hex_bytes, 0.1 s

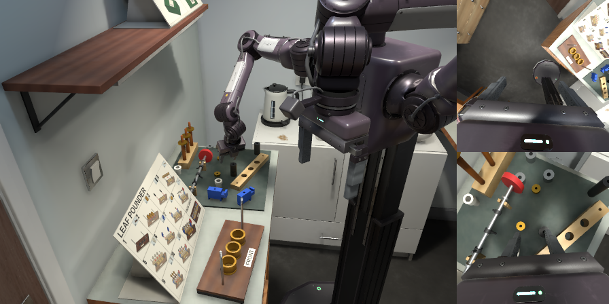R -35 820 1294, -17 89 41, 92 0 38, 51. L 155 355 506, 0 100 0, -45 0 90, 110. Base. Camera 930, -2 52 85, 100 4 0

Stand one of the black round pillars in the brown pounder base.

80586281C82980C7A0897800800800800800800000800800800
